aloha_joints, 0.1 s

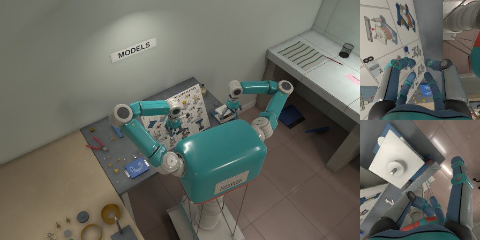R joints 69 77 -49 136 103 -97 -111, 316 -272 109, -4 0 -100, -99 -11 4, 3, tips 0 23 85, 79 0 120, 0 40 124, -79 0 120. L joints 120 58 -90 131 -64 72 -43, 301 130 150, 0 0 -100, -71 -71 0, 30, tips 0 22 123, 21 0 123, 0 -21 123, -21 0 123. Torso joints 374. Base. Camera -634 542 1474, 58 -28 -77, -42 -91 2
[2.086, 1.004, -1.579, 2.294, -1.125, 1.259, -0.755, 0.23, 0.000, 0.022, 0.123, 0.021, 0.000, 0.123, 0.000, -0.021, 0.123, -0.021, 0.000, 0.123, 1.206, 1.349, -0.856, 2.371, 1.806, -1.685, -1.938, 0.02, 0.000, 0.023, 0.085, 0.079, 0.000, 0.120, 0.000, 0.040, 0.124, -0.079, 0.000, 0.120, 0.374, 0.000, 0.000, 0.000]

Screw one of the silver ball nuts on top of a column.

[2.086, 1.004, -1.579, 2.294, -1.125, 1.259, -0.755, 0.24, 0.000, 0.022, 0.123, 0.021, 0.000, 0.123, 0.000, -0.022, 0.123, -0.022, 0.000, 0.123, 1.216, 1.347, -0.852, 2.361, 1.816, -1.694, -1.941, 0.08, 0.000, 0.000, 0.110, 0.065, 0.000, 0.123, 0.000, 0.031, 0.123, -0.064, 0.000, 0.123, 0.374, 0.000, 0.000, 0.001]
